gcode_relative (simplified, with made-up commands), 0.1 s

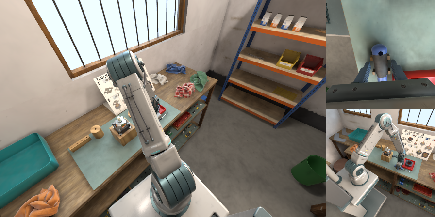R 459 -206 28, -1 -2 -100, 99 14 -2, 50. Base. Camera -15 100 780, 53 -43 -73, -63 -77 0

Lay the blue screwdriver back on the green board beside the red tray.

G91 G1 X0.0 Y0.0 Z1.9
